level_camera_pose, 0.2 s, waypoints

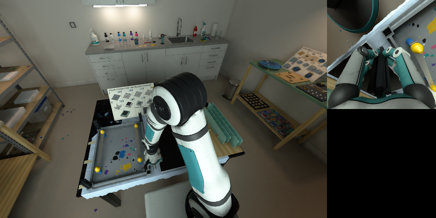R -63 808 344, 1 100 0, -22 0 97, 20, tips 0 -18 146, 16 -5 146, 10 15 145, -10 14 146, -17 -5 146. Base. Camera 914, 0 70 72, 100 0 0
R484702336501600500478500597020t500500500i500500500m500500500r500500500l500500500 B500500500

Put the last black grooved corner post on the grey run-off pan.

R477705332500600500478500597005t500526482i466507472m491473482r509472481l534508472
